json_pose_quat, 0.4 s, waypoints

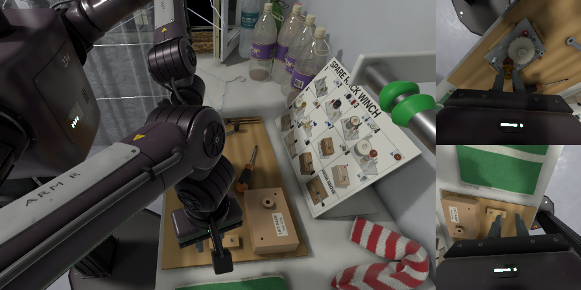R 410 -270 154, 0 0 -100, -96 -27 0, 28. L 387 -20 124, 0 0 -100, 71 70 0, 17. Base. Camera 411 -460 626, 6 69 -72, 100 -9 0
{"right": {"position": [0.410, -0.270, 0.154], "rotation": [0.001, -0.798, 0.603, -0.001], "gripper": 0.028}, "left": {"position": [0.387, -0.020, 0.124], "rotation": [0.002, 0.385, 0.923, 0.000], "gripper": 0.017}, "base": [0.000, 0.000, 0.000]}

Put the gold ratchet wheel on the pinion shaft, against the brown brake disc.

{"right": {"rotation": [-0.001, -0.798, 0.602, 0.000]}, "left": {"position": [0.387, -0.019, 0.113], "rotation": [0.003, 0.386, 0.922, 0.001], "gripper": 0.000}, "base": [0.000, 0.001, 0.000]}
